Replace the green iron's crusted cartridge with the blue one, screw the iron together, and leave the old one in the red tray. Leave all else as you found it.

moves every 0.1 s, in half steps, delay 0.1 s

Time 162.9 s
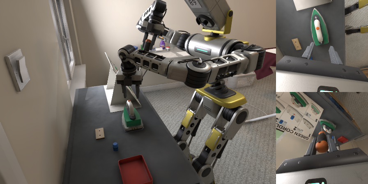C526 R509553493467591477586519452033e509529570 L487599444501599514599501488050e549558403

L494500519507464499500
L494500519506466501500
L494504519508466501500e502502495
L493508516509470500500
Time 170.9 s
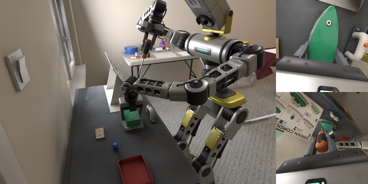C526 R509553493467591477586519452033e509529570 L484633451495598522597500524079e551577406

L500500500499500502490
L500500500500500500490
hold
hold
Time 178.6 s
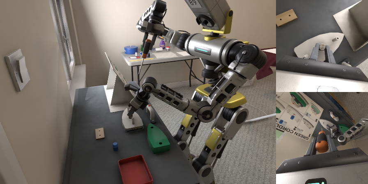C526 R509553493467591477586519452033e509529570 L483629454453585524547500589020e572615431

hold
hold
L488480492499502502500
L473460481500504504500
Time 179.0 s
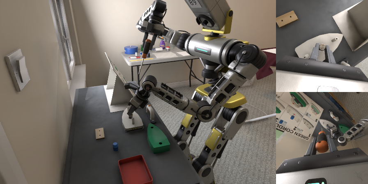C526 R509553493467591477586519452033e509529570 L483627454453585524547500588020e571614431

L461464454499504508500
L458478428498504510500e479476458
L468488409499500508500e490480449
L483492400500496504500e499488453
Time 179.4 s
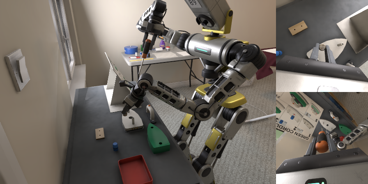C526 R509553493467591477586519452033e509529570 L475621442449583525549504587020e566609423

L497498398499492502500e507494455
L506500398500490500500
L513500398500488500500
L518500401499488497500
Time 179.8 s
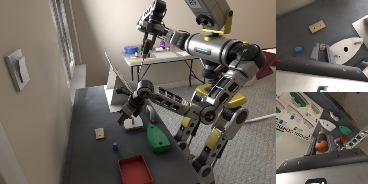C526 R509553493467591477586518452033e509529570 L474620420447582522544504590020e568608413

L523502401500488496500
L523504401502486496500
L524506401501486498500e520492456
L529504401501486498500
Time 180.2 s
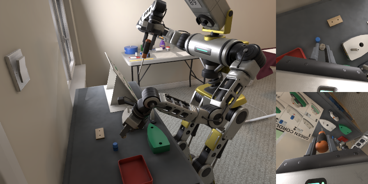C526 R509553493467591477586518452033e509529570 L479621398447583517535503594020e572606404

L531506402502486496500
L530508404502486495500
L529510410500486496500
L526514422500488496500
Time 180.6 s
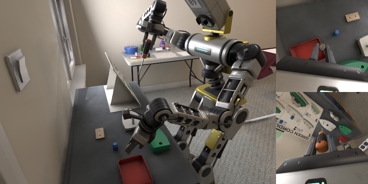C526 R509553493467591477586519452033e509529570 L486622376448584513525501597020e575603397

L518524451501492498500
L508530477500496500500
L503522493
hold
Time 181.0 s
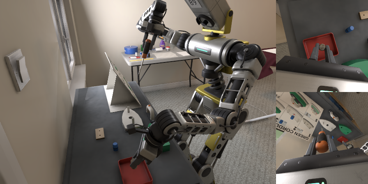C526 R509553493467591477586519452033e509529570 L489627367448585510520500598020e577604395

hold
hold
hold
L503512512
L506524520
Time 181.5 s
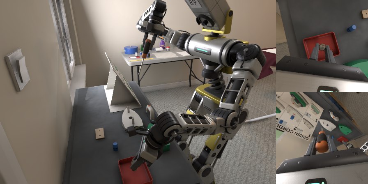C526 R509553493467591477586519452033e509529570 L489628368448585510520500598020e578604396

L506532516501500498500
L502530505
L500524500
L500512500
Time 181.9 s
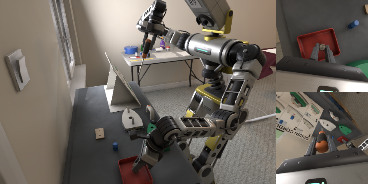C526 R509553493467591477586519452033e509529570 L490634370449585510520500598020e579607397

hold
hold
L500502500500500500517
hold
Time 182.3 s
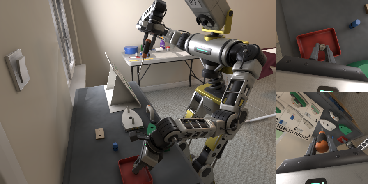C526 R509553493467591477586519452033e509529570 L490635370449585510520500598038e579607398

hold
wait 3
L510478498
L518458499
L506452511494496504500e509502495
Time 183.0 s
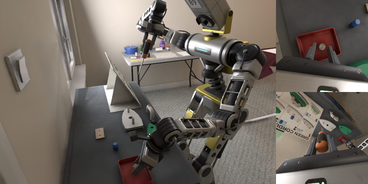C526 R508553493467591477586518452033e509529570 L491632370449585510520500598037e580607397

L485458528488494508500
L464470547487494505500
L453480562489496500509
L450482572495496496500
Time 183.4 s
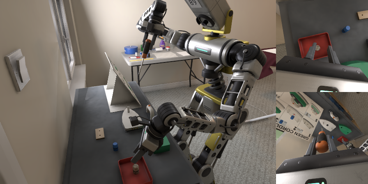C526 R509553493467591477586519452033e509529570 L487624377446584501516509598037e577608401

L458480575502498490500
L465482574507500485500
L472484568509500484500
L480494555508502486500
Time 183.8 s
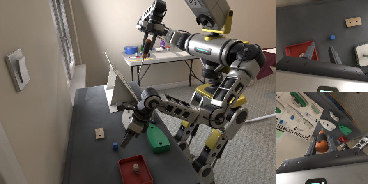C526 R509553493467591477586519452033e509529570 L478620394453588502515505599046e566602408

L485502539507502490500
L491504520505500494500
hold
hold
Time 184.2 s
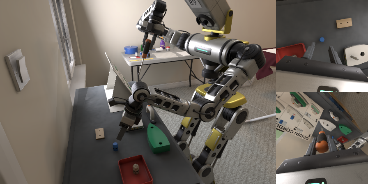C526 R509553493467591477586519452033e509529570 L475620401459591507516500599046e562600410

L489524500e502500496
L477548503
L474560504
L473556506
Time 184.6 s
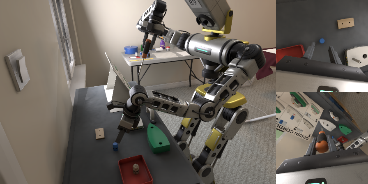C526 R509553493467591477586519452033e509529570 L472627401459591507516500599046e561599411

L479546504
L486530502499500502500
L493516501
hold
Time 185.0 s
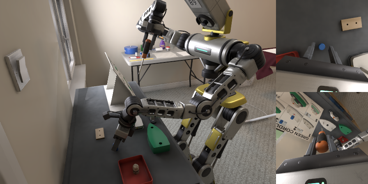C526 R509553493467591477586519452033e509529570 L468636402459591507516500599046e560599413

hold
L500498500500500500460
L500498500500500500460
L500500500500500500460
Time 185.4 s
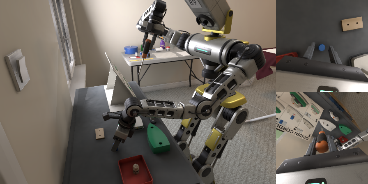C526 R509553493467591477586519452033e509529570 L468636402459591507516500599026e560599413

hold
L500498500
L500492500
L500486500
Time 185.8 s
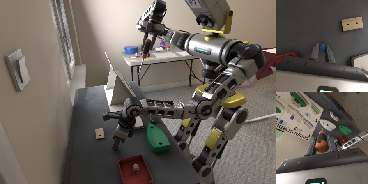C526 R509553493467591477586519452033e509529570 L468635402459591507516500599020e560598413

L500490500
hold
hold
L498480514499504502500
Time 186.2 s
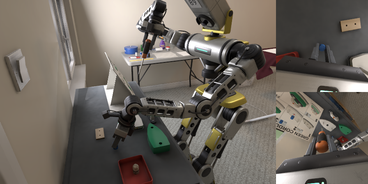C526 R509553493467591477586519452033e509529570 L468634402459591507516500599020e560598413

L496462533500510504500
L494464563502520505500
L494476587501528507500
L498480598501532507500
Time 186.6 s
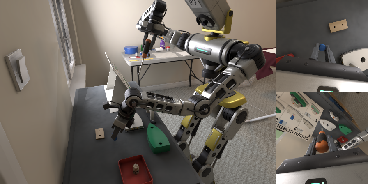C526 R509553493467591477586519452033e509529570 L466627414456589513529501596020e559599417

L507484602502534505500e502512525
L517488600501534503500e504512521
L528490594500534500500
L539492590499536497500
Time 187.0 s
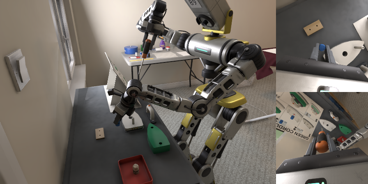C526 R509553493467591477586519452033e509529570 L470624436459588524553501585020e560602422

L548496583498534495500
L555500573497532492500
L554506561497528492500
L536520538496518494500
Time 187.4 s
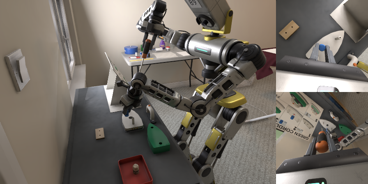C526 R509553493467591477586518452033e509529570 L481624452469590531572501570020e563606427

L515530515
L505522504501502498500
hold
hold
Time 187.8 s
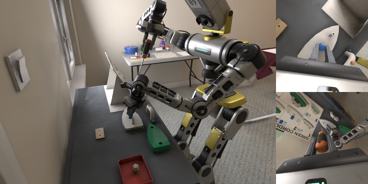C526 R509553493467591477586519452033e509529570 L484628455472591531574500567020e564608428

L499502497
L498506495
L499510497
L500512500
L500512500
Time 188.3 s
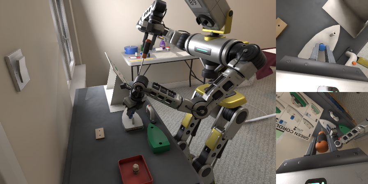C526 R509553493467591477586519452033e509529570 L483630454472591531574500567020e565608428

L501512498
L501514498
L501512498
L501510498
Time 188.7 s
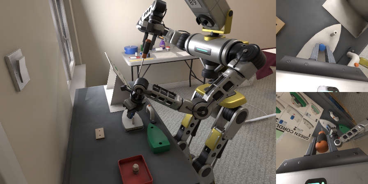C526 R509553493467591477586519452033e509529570 L483632454472591531574500567020e565609428

L501508498
hold
hold
L500504500498500499521
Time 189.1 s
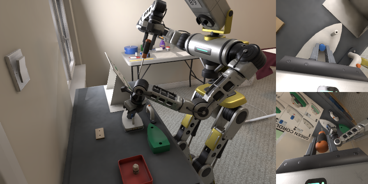C526 R509553493467591477586519452033e509529570 L483633454472591531574500567020e566609428

hold
L500502500500500500500
hold
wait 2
L505472494e497494488
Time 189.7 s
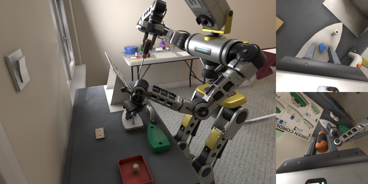C526 R509553493467591477586519452033e509529570 L483634454472591531574500567041e566610428

L514444484
L525428474496504494500
L536426464492510488500
L545438454488516482500
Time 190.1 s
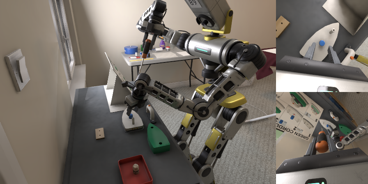C526 R509553493467591477586519452033e509529570 L487622450475592530575499566041e563606423

L550454448486522478540e482452422
L552464442484524477540e490430380
L557472431483524475540e503420376
L561476427484524477527e513422392
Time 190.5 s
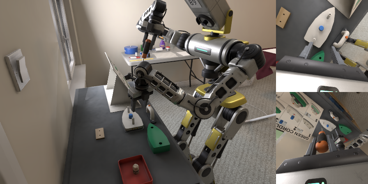C526 R509553493467591477586518452033e509529570 L498612438493598521584494553083e561593403

L560482420486526483500e527432405
L554496413491528491500e545442409
L549512410496528500500e563452412
L537530418504524511500e579468421
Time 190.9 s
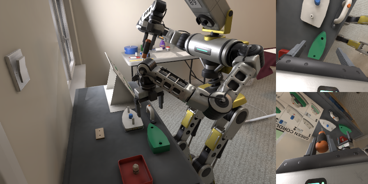C526 R509553493467591476586518452033e509529570 L511610420505599511593491536101e571580382

L522544431514520517500e582494440
L512550455515512515500
L504544477512506512500
L499524493
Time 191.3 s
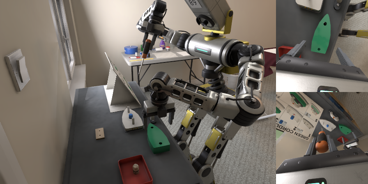C526 R509553493467591477586519452033e509529570 L515619407497598519597499524101e585581374

L499508497
hold
L500500500500500500500
L499504502
L498526505
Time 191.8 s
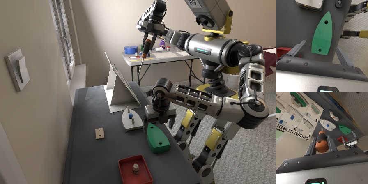C526 R509553493467591477586519452033e509529570 L515621407495598521597500523101e585582374

L497552512
L498566514
L495566515
L497554512
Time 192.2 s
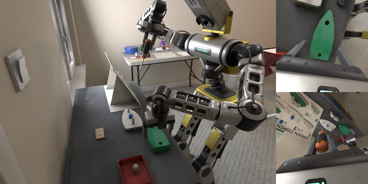C526 R509553493467591477586519452033e509529570 L514632409495598521597500523101e585587376

L499538508
L500518504
hold
L500500500
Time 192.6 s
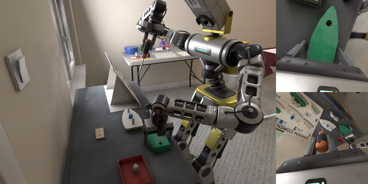C526 R509553493467591477586519452033e509529570 L514639411495598521597500523101e585589377

L500500500500500500460
L500500500500500500460
L500500500500500500460
L500500500500500500490
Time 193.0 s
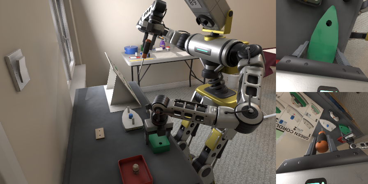C526 R509553493467591477586519452033e509529570 L514639411495598521597500523078e585590377

L500500500500500500490
L500500500500500500490
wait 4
L501470503504502502500
L502440510508504501500
L496420529512508503500
